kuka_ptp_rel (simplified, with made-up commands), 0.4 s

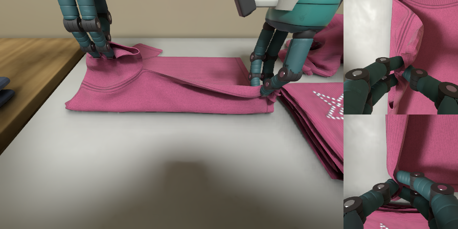R joints 96 58 -97 108 99 -69 66, 398 -167 68, -15 0 -99, 99 -1 -15, 0, tips 0 -11 146, 12 2 147, -12 2 146. L joints 99 51 -91 98 -75 78 64, 431 118 119, -16 0 -99, 99 -1 -16, 0, tips 0 9 145, 12 -3 147, -12 -3 147. Torso joints 477. Base. Head 0 49. Camera 186 0 227, 66 0 -75, 0 -100 0

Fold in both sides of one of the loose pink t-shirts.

R: PTP_REL {A1 -1.59, A2 -3.11, A3 0.61, A4 -7.58, A5 3.19, A6 -1.90, A7 -5.45}
R: GRIP(0.5)
L: PTP_REL {A1 -2.32, A2 -5.86, A3 -0.08, A4 -14.03, A5 1.62, A6 2.39, A7 -8.73}
L: GRIP(0.2)
